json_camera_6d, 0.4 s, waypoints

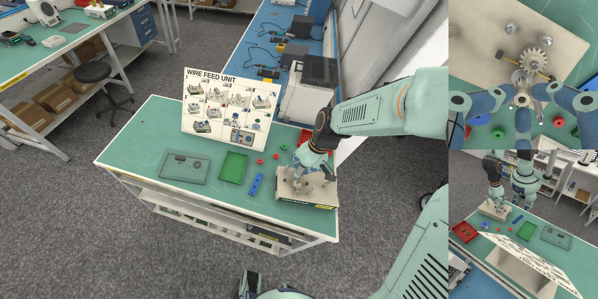R 277 77 661, 0 57 82, -98 -18 12, 21, tips 0 -18 145, 16 9 145, -17 9 145. Base. Camera 1525, 0 -58 -82
{"arm": {"position": [0.277, 0.077, 0.661], "rotation": [-0.220, 0.799, -0.559, -0.975, -0.183, 0.123], "gripper": 0.021, "thumb": [0.000, -0.018, 0.145], "index": [0.016, 0.009, 0.145], "middle": [-0.017, 0.009, 0.145]}, "base": [0.000, 0.000, 0.000]}

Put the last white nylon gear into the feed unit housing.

{"arm": {"position": [0.277, 0.082, 0.669], "rotation": [-0.220, 0.799, -0.560, -0.975, -0.183, 0.122], "gripper": 0.006, "thumb": [0.000, -0.015, 0.144], "index": [0.012, 0.007, 0.143], "middle": [-0.011, 0.007, 0.143]}, "base": [0.000, 0.000, 0.000]}
